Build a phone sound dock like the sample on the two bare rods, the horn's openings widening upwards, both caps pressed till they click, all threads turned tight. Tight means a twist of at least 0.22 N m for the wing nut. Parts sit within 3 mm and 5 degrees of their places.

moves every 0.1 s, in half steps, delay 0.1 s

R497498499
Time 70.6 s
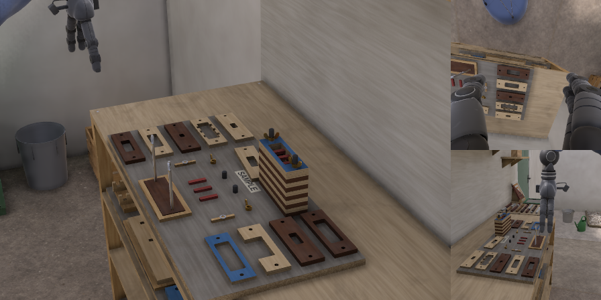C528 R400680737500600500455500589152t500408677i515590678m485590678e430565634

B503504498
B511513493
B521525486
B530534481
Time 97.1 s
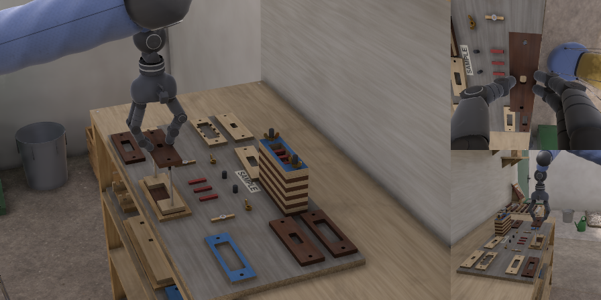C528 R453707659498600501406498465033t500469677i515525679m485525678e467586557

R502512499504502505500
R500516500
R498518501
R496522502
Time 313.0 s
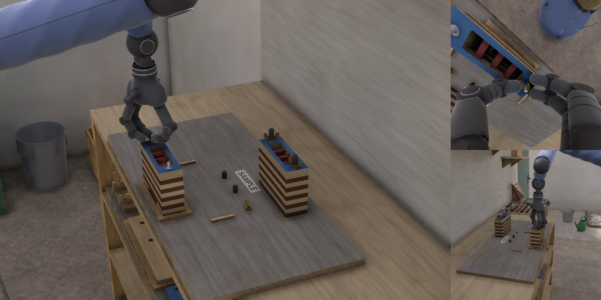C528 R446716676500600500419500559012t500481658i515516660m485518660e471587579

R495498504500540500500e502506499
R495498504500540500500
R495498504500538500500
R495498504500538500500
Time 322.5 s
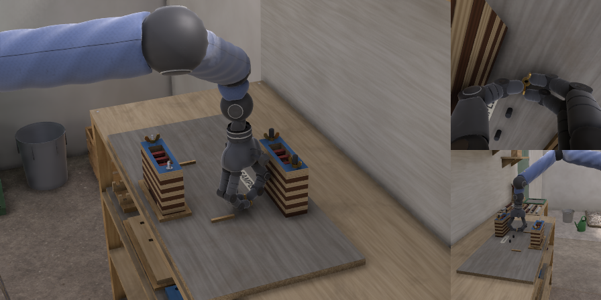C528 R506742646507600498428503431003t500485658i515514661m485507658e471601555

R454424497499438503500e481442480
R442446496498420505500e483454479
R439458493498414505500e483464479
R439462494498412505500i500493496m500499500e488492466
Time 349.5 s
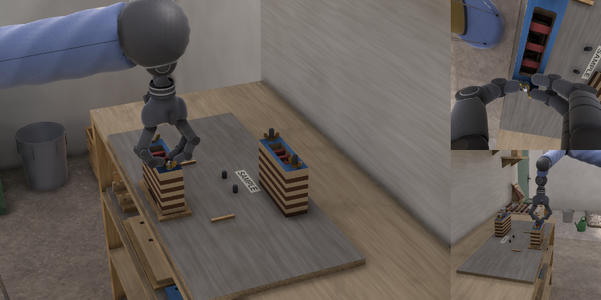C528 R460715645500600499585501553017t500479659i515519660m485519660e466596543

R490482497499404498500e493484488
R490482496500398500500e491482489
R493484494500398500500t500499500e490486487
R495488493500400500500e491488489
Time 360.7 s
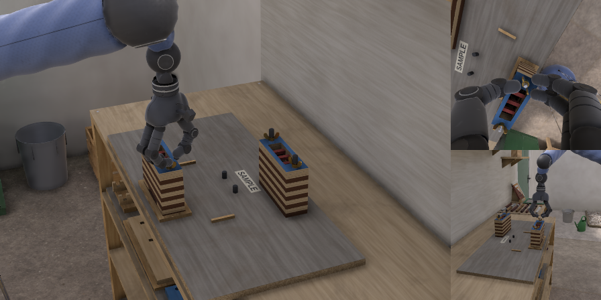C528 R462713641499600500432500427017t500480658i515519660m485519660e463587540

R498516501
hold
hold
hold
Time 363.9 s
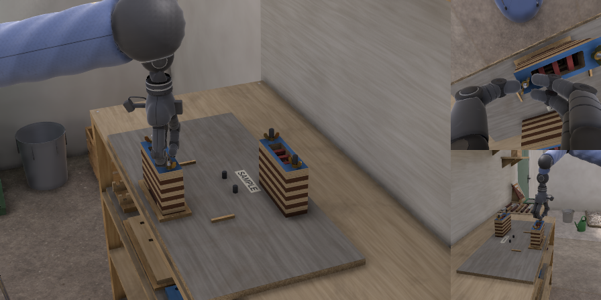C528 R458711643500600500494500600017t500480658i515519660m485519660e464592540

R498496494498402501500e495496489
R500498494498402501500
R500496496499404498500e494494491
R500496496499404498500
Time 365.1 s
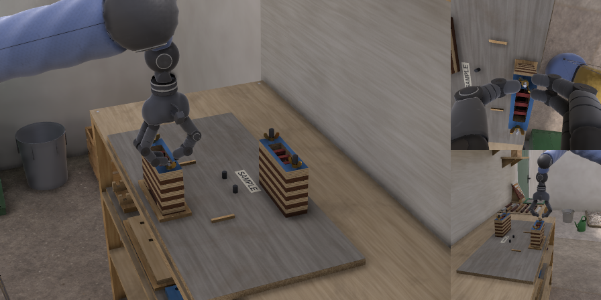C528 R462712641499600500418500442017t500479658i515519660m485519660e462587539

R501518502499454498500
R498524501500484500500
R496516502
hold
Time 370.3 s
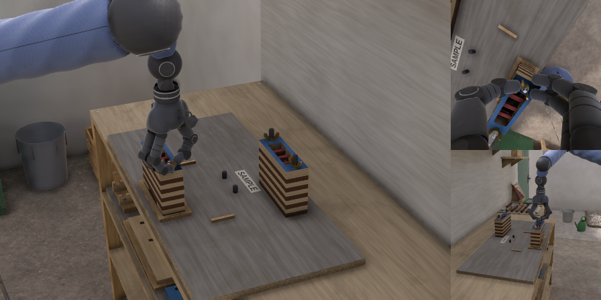C528 R462716641499600500432500427016t500480659i515519660m485519660e463589540

hold
R496498502499506498500t500501500
R496498502499520498500t500504498i500497499m500497499
R496498500500532500500t500501500i500499500m500499500e500506494
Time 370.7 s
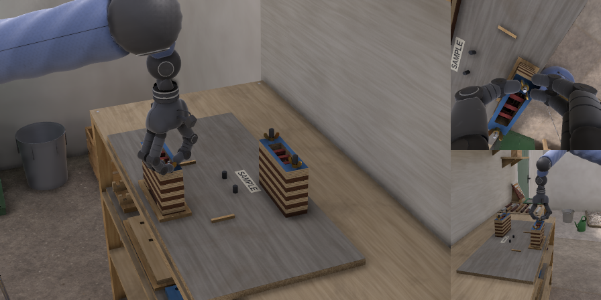C528 R462716641500600500428500431015t500481658i515518660m485518660e464590540

R496498500500538500500t500505497i500496498m500496498
R495498498500540500500t500508496i500493497m500493497
R493498499500540500500
R494498500500538500500t500504499i500498500m500496499e500506494
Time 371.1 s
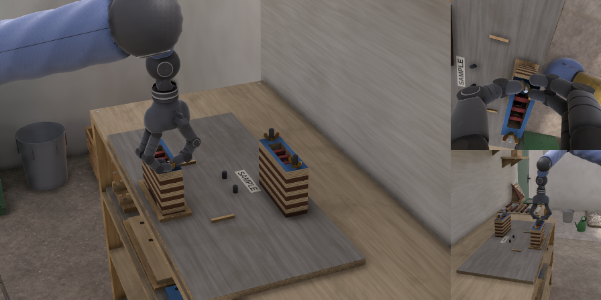C528 R461716641500600500411500454007t500484657i515512657m485516659e464591540

R494498500500538500500t500501500i500502502m500499500
R494498500500540500500t500499501i500504503m500500501
R494498500500540500500
R494498502500538500500
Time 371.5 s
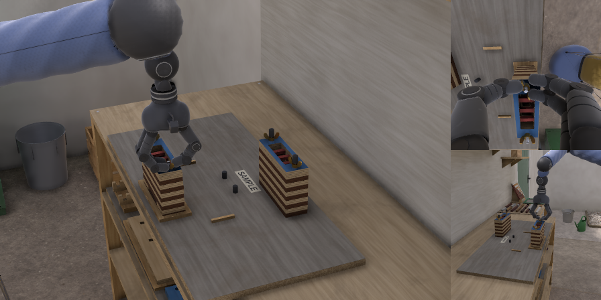C528 R461716640500600500402500481010t500483658i515515660m485516660e464592539

R494498502500538500500i500501500e500504494
R494498500500538500500
R494498500500540500500i500501500
R494498500500540500500
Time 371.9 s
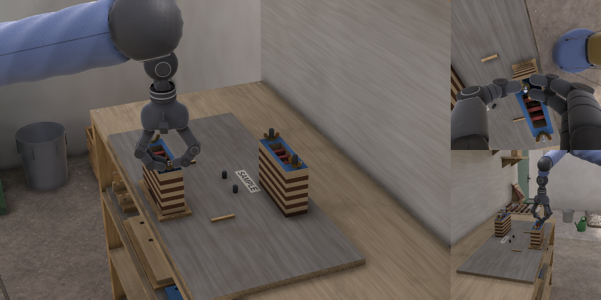C528 R460716641500600500400500509011t500482658i515516660m485516660e464592539

R494498502500538500500
R494498502500538500500t500501500i500501500m500500499e500504496
R493498503500540500500
R493498503500540500500
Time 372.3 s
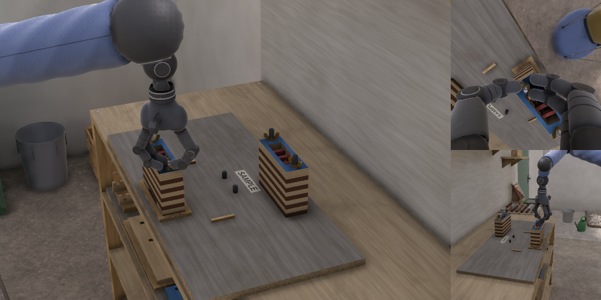C528 R460716641500600500407500536012t500482659i515516660m485517660e464593539

R494498502500538500500
R495498504500538500500t500502499i500499499m500498499
R495498504500538500500e501504497
R495498504500540500500
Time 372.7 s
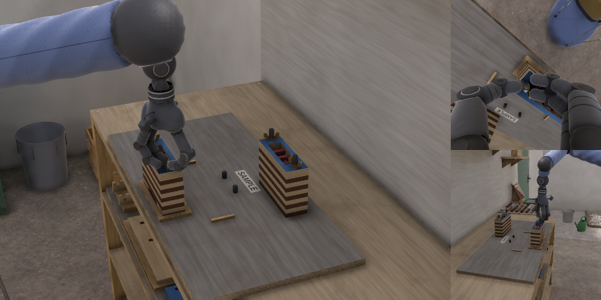C528 R459716641500600500421500561012t500482658i515516659m485517660e465594539

R493498505500540500500i500499500
R493498505500538500500
R495498504499538498500
R495498504499540498500e501504497
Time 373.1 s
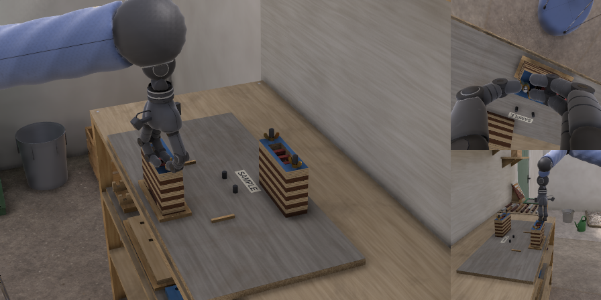C528 R459716642500600500441500581012t500482658i515515659m485517660e465595540

R495498504500540500500t500503499
R495498504500538500500
R495498504500538500500
R495498504500538500500m500497500e498494501
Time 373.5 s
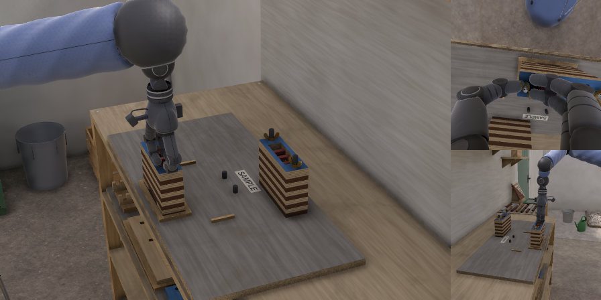C528 R458716642500600500466500594012t500482658i515515659m485517660e465595540

R496498506500540500500e494470507
R496498506500540500500e494472507
R498498505500538500500t500502499m500498499
R498498505500538500500m500499499
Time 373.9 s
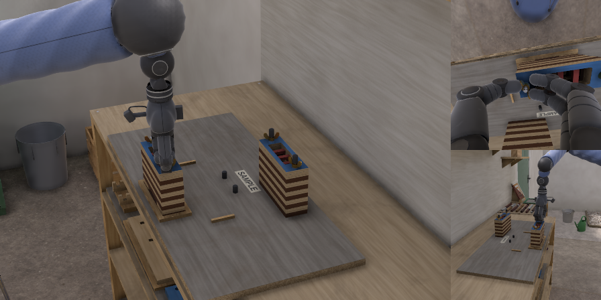C528 R458716643500600500493500600011t500482659i515515659m485517660e465590542

R498498505500540500500t500501499i500501500
R498498505500540500500
R498498505500538500500e501504497
R498498505500538500500t500503499
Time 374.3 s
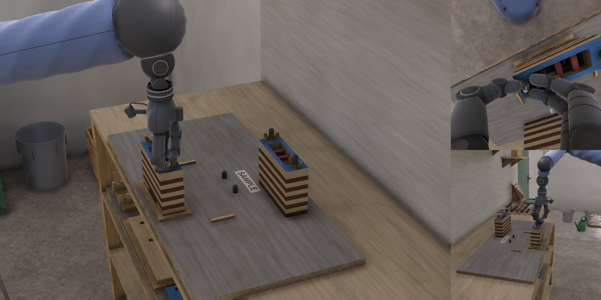C528 R459716643500600500521500598013t500481658i515516659m485517660e465592543

R498498505499540498500t500504499i500499500m500497499
R500498504499540498500t500505498i500498499
R500498504500540500500
R500498504500540500500i500499500e500506496
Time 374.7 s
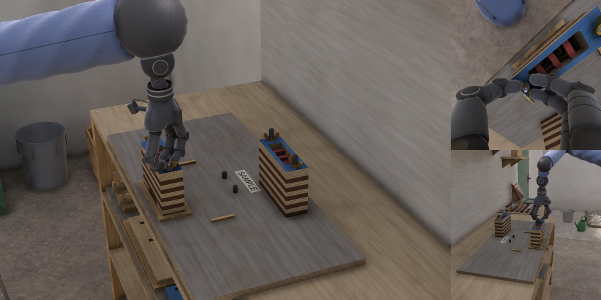C528 R459716644500600500548500588012t500482658i515515659m485517660e465593543

R500498504500540500500t500503499
R500498504500538500500
R500498504500538500500m500497499
R500498504500540500500t500502499i500501500m500498499
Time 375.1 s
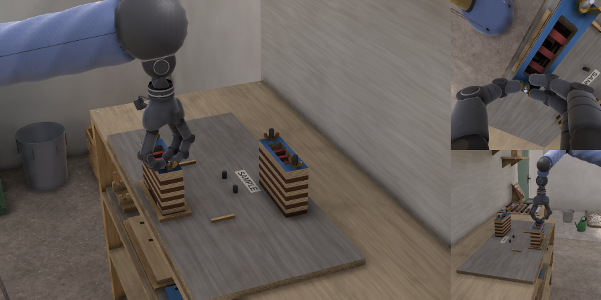C528 R459716644500600500570500571012t500481659i515515659m485517660e466593543

R500498504500540500500e501504497
R500498504500534500500i500501501
hold
R497498503500506500500
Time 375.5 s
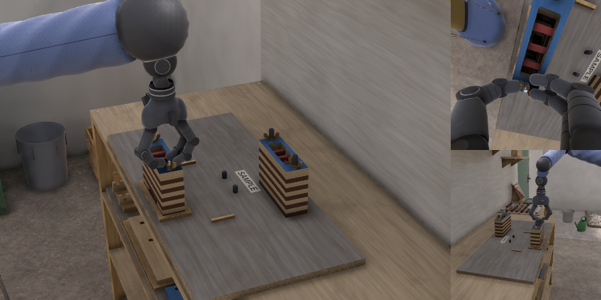C528 R460716645500600500584500554013t500481659i515516660m485518661e466594543

Rt500503499m500497499
hold
R498498501500506500500
R499498503500520500500
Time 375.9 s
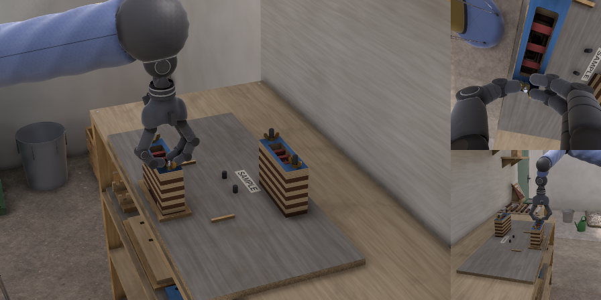C528 R460716645500600500586500552013t500481659i515516660m485518661e466594543

R499498503500528500500
hold
hold
hold
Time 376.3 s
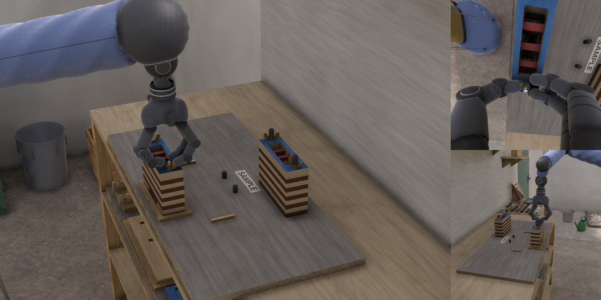C528 R460716645500600500591500541013t500481659i515516660m485518661e466595543

R496496502499492498500t500502499m500498499
R496494502499478498500t500501500m500499500
R494490500500448500500t500499500i500501500m500501500e495490498
R493488499498420501500t500498500i500502500m500502500e494484496
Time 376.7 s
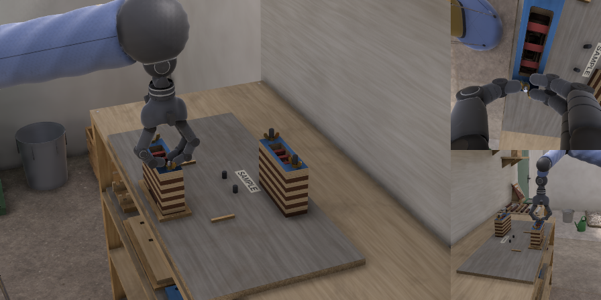C528 R460716645500600500582500557013t500481659i515516660m485517661e466593543

R492486497499406498500e493484492
R491484495500402500500i500502500e492488490
R493482494500402500500i500502500e491486489
R495486493498402501500e494490490
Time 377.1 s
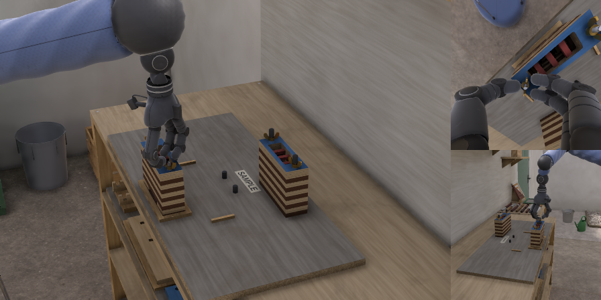C528 R458713643500600500526500597017t500479659i515518660m485519661e464589542

R498488494499402498500e493490488
R498492494499402498500e494492490
R498496494499402498500e494494490
R500498494498402501500
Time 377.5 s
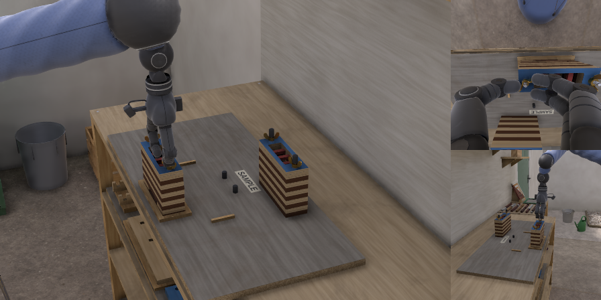C528 R459712642501600500456500590017t500479659i515519660m485519661e463587541

R500498496500402500500e494496491
R503496497500402500500
R503496497499400498500
R503498497499400498500e496496495
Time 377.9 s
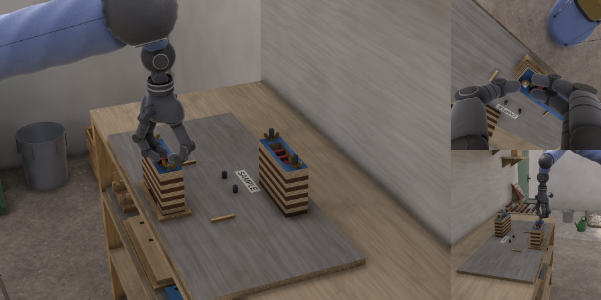C528 R460711641500600500408500539017t500479659i515519660m485519661e462586540

R504498498499402498500
R505498502500402500500e497492497
R503498503500402500500
R503500503499402498500e499494503
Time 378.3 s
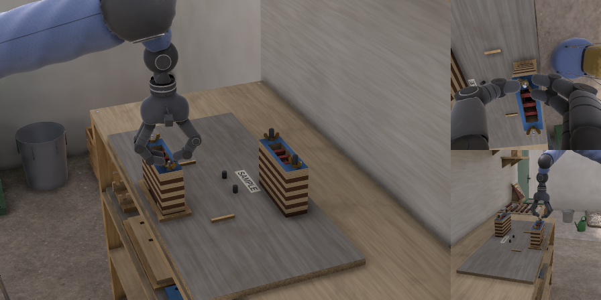C528 R461712641499600501405500469017t500479659i515519660m485519661e461583540

R503510503499426498500
R502522504500464500500
R498524501500492500500
hold
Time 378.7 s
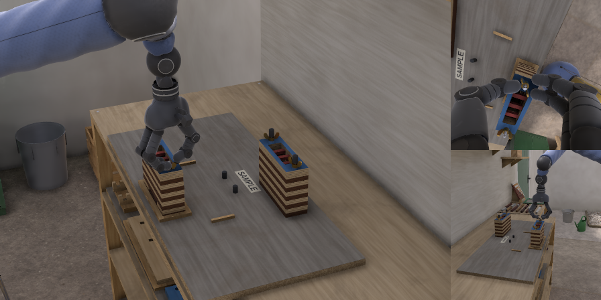C528 R462716641499600500421500439017t500479659i515519660m485519661e462585542

hold
hold
R496498502500504500500t500501500i500499500m500498499
R496500502500516500500t500502499
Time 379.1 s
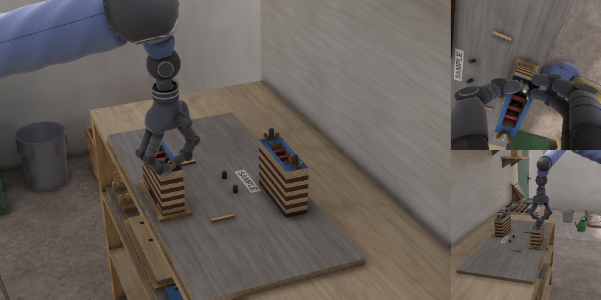C528 R462716641500600500420500440017t500479659i515519660m485519661e462585542

R496500502500530500500t500506497i500496498m500495497e500504496
R494498500500538500500t500502499i500498499m500498499
R494498500500540500500t500505497i500496498m500496498
R494498500500542500500t500508496i500494498m500493497
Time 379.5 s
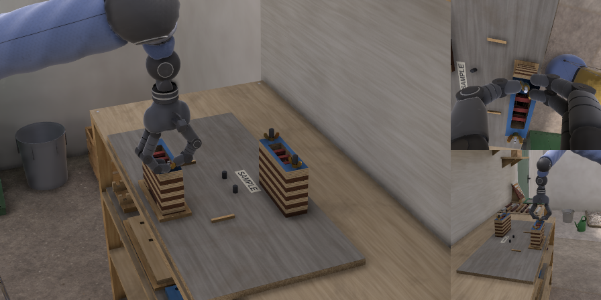C528 R461716641500600500408500461013t500481658i515516659m485518659e463586541

R494498500500542500500
R494496500500540500500t500509496m500492497e500506494
R494496500500540500500t500507497
R496498502500498500500t500506497i500501500m500492497
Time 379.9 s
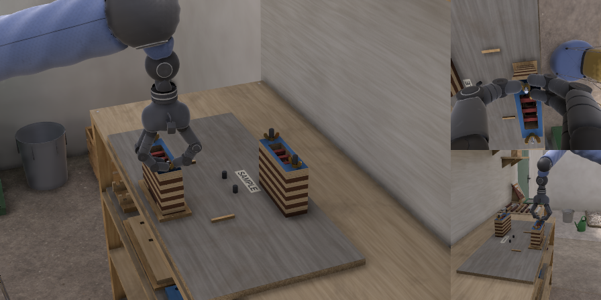C528 R461716640499600501401499488011t500482658i515511657m485521661e463586541

hold
hold
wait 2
R498498501499504498500t500505498i500500501
R498498501498506496500t500503499i500501501m500493497
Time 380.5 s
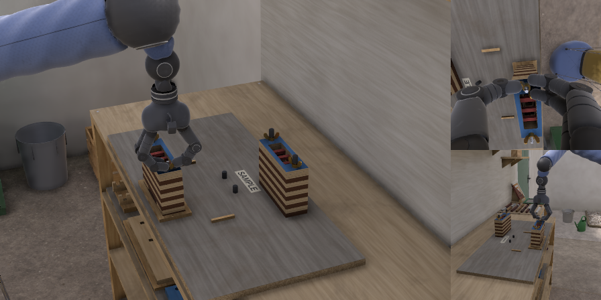C528 R461716641499600501402499480011t500482658i515512657m485519660e463587541

Ri500502501m500494497
Rt500502499i500502501m500495498
Ri500502501
Rt500502499i500502501
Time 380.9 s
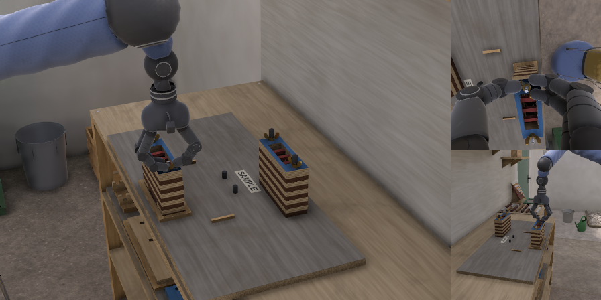C528 R461716641500600500402500482013t500481658i515515659m485519660e463587541

hold
Rt500503499m500494498
R498498501500502500500t500504498i500499499m500494497
R498498501500504500500
R496498500500506500500m500493497
Rt500505498i500499500
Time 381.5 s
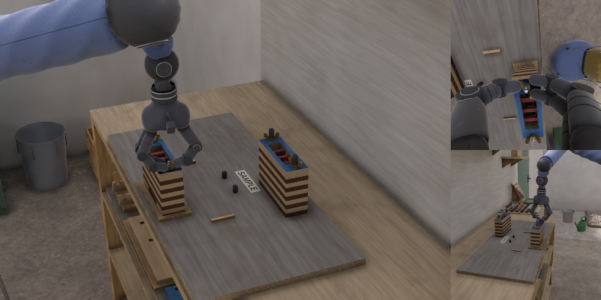C528 R461716641500600500401500484013t500481658i515514658m485519660e463587541

Ri500499500
R498498501t500506498
hold
Rt500505498
hold
Rt500503499m500495498
R497498499500492500500t500501499m500498499
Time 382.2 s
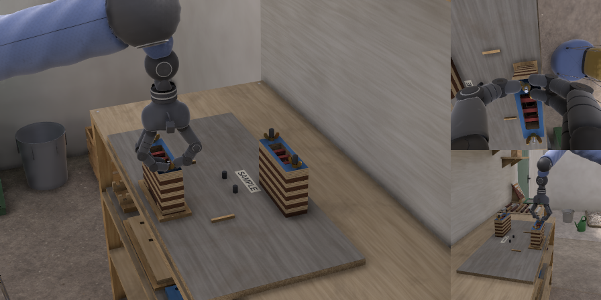C528 R461716641500600500401500484013t500481659i515513658m485519661e463587541

R497498499500482500500t500499500i500501500m500501500
R498496501499476498500
R498492501501476497500
R500476504502484499500i500501500m500500501e491486495
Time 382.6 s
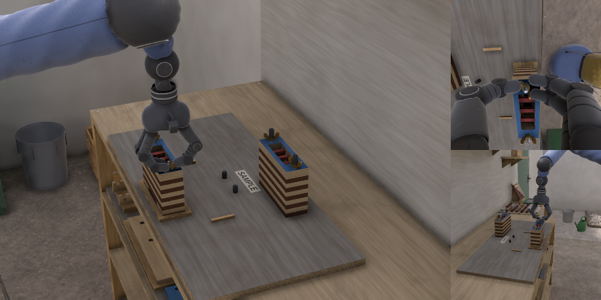C528 R461716640501600499404500471014t500480659i515514658m485520660e463586541

R505462513m500499500
R524470542500498500500i500502500
R542494571i500503501
R554510586
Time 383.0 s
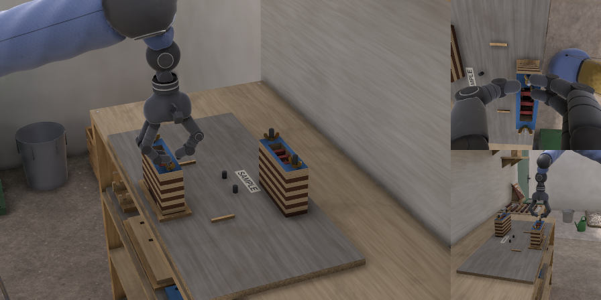C528 R465711646500600500406501466015t500480659i515515658m485519661e464583548

R555514588i500502501e525510583
R554516584e522510582
R550520581i500501501
R550530579
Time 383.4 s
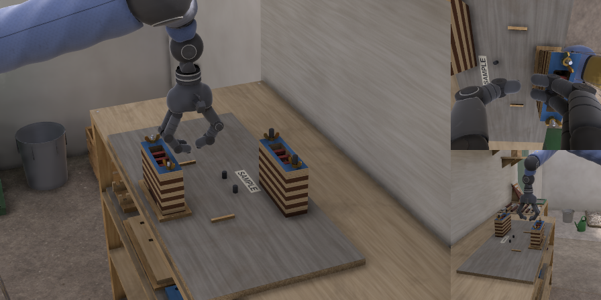C528 R477715664500600499406499466016t500480659i515518659m485519661e469585566

R546542576
R543556569
R538566562e518550570
R533570554e515550563
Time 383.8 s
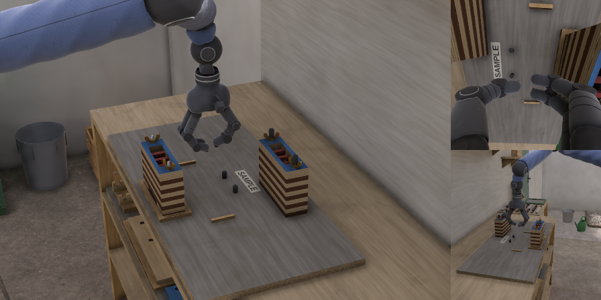C528 R487725679499600500406499466016t500480659i515518660m485519661e473593583

R527566545e512548556
R515554526
R505538511
R499520503
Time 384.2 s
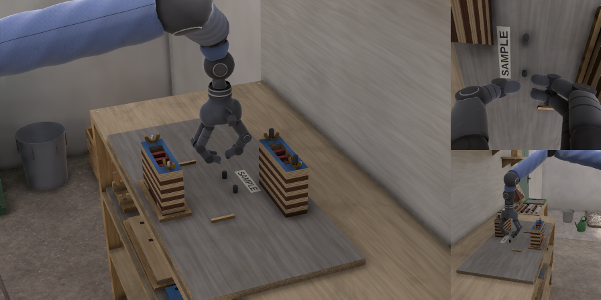C528 R492738687500600500406500466016t500480659i515518660m485519661e475601591

hold
hold
hold
R496516502
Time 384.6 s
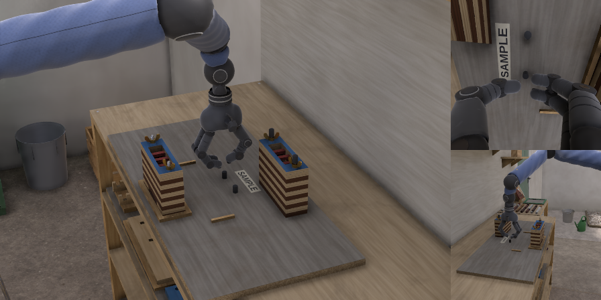C528 R492740687500600500406501466016t500480659i515518660m485519661e475602591

R496534502
R498538501
R498524501500498500500
R496510500
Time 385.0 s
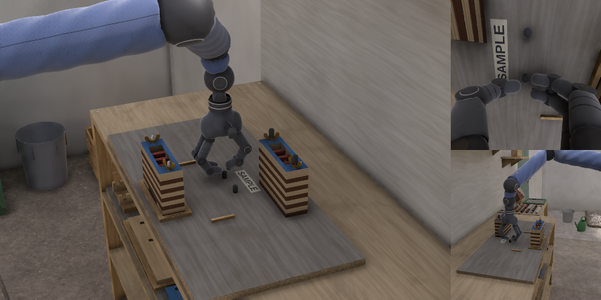C528 R492746687500600500406500466016t500480659i515518660m485519661e476606592

R496502500
hold
hold
Rt500505500i500495500m500494499
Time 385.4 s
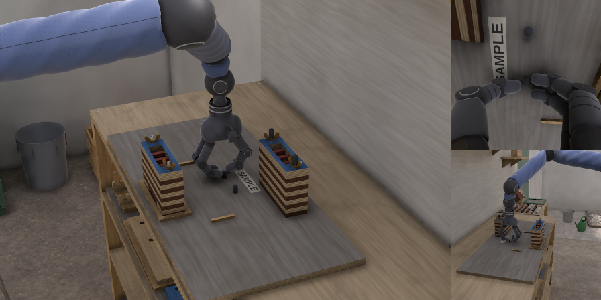C528 R492747687500600500406500465016t500480659i515518660m485519661e476607592

hold
Rt500505500i500495500
Rt500504500i500495500m500495500
Rt500499500i500499500m500495500
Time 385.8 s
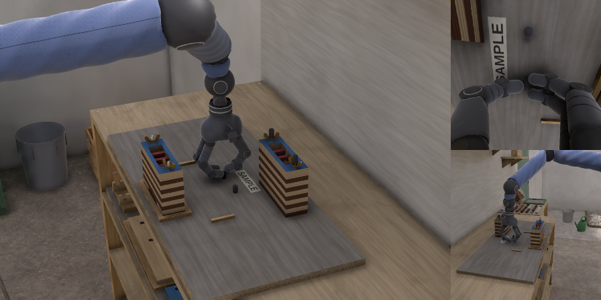C528 R492747687500600500406500465006t500485659i515514660m485513660e476607592

hold
Ri500500499m500495500
Rt500505498i500496498m500498499
Rt500510495i500492496m500496497
